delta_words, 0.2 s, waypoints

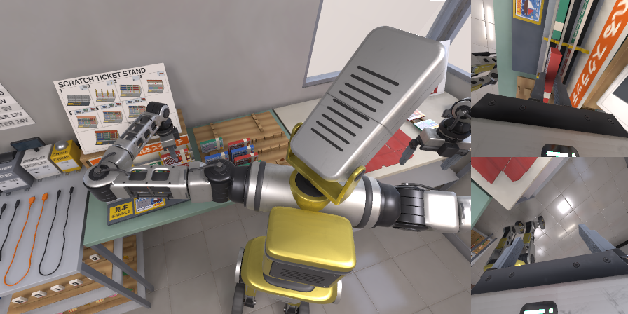R 575 575 465, 0 100 0, 98 0 -20, 110. L -276 679 629, 1 100 0, -34 0 94, 17. Base. Camera 852, -2 75 66, 100 3 0

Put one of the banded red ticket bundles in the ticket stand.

R right 0 L left 3 down 13 near 1 tipaway 0 close 17 B499500500
